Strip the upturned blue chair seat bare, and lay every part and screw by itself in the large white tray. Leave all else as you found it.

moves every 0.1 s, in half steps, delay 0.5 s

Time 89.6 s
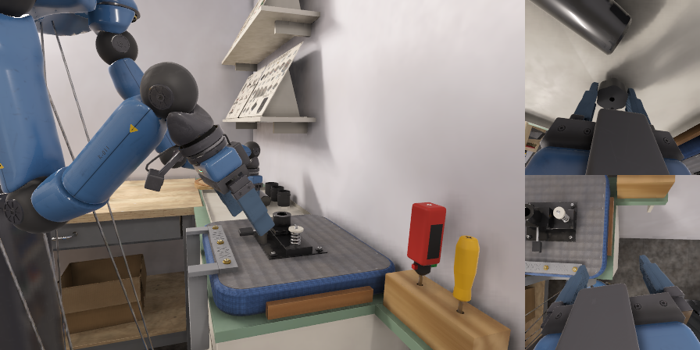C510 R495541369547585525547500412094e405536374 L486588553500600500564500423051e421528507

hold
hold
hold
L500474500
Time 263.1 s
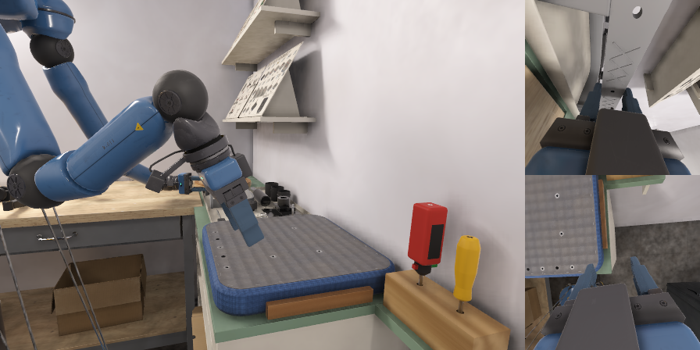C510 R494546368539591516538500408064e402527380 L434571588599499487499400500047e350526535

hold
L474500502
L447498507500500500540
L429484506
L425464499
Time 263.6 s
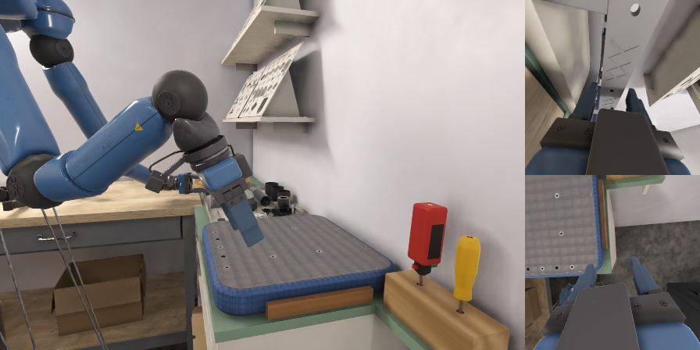C510 R494546368539591516538500408064e402527380 L434571588599499487498400499054e350526535

L442438488
L467420479
L483426480
L490444485
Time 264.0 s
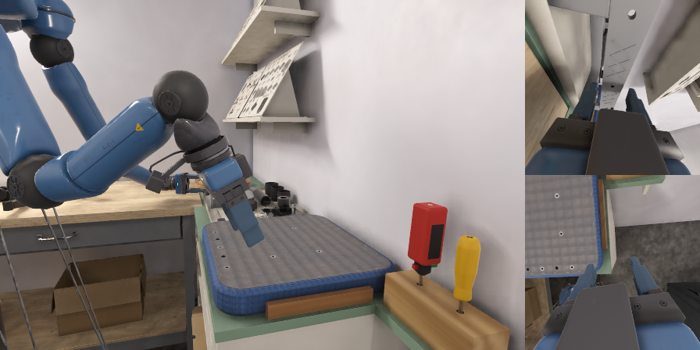C510 R494546368539591516538500408064e402527380 L428571589599499487499400499054e347527534

L495470491
hold
hold
hold
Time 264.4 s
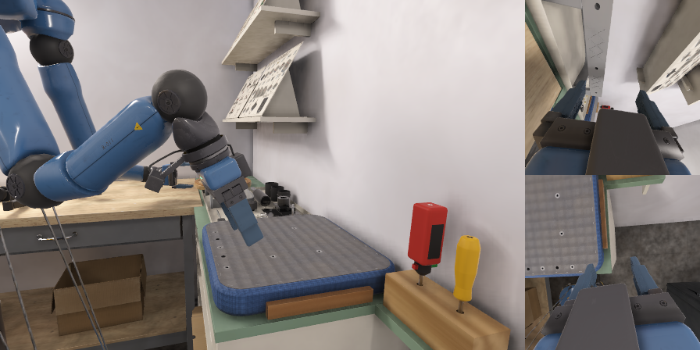C510 R493546368539591516538500407064e402527380 L416559587599499487499400499094e339533521

hold
hold
hold
L500498500
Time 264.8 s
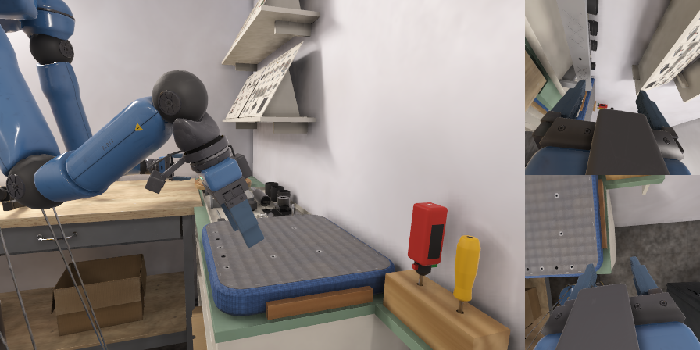C510 R494546367539591516538500407064e402527380 L414551584599499487499400499094e338535516

hold
hold
hold
hold
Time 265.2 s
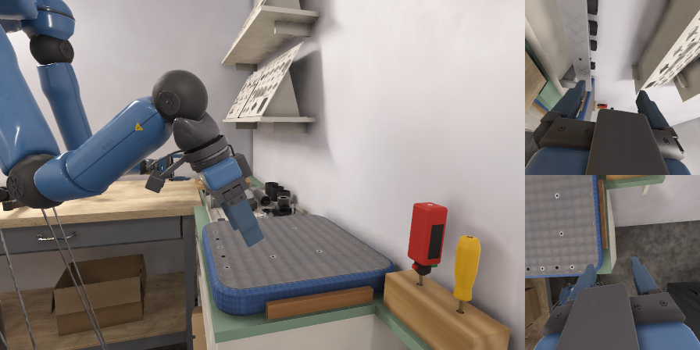C510 R494546368539591516538500408064e402527380 L414551584599499487498400499094e338535516

hold
hold
hold
hold
hold
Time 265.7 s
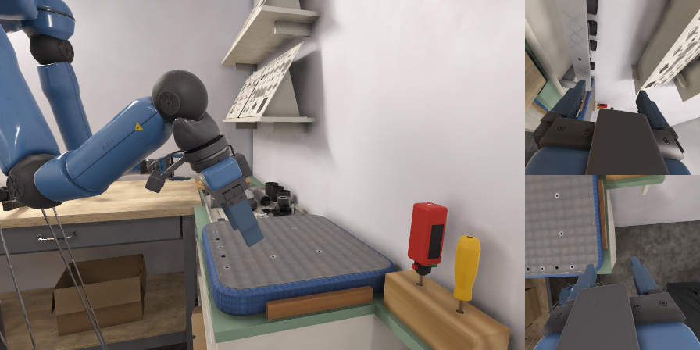C510 R494546368539591516538500408064e402527380 L414551584599499487498400499094e338535516

hold
hold
hold
hold
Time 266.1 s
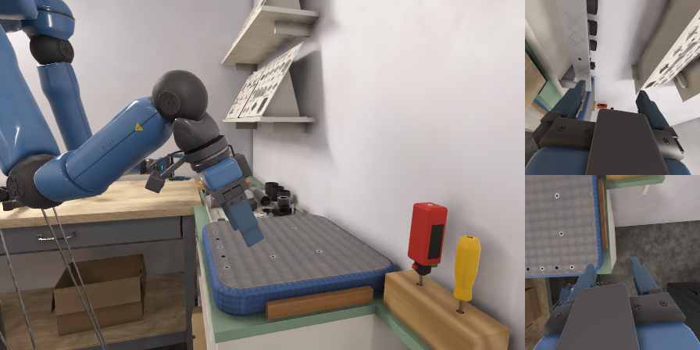C510 R494546368539591516538500407064e402527380 L414551584599499487498400499094e338535516

done
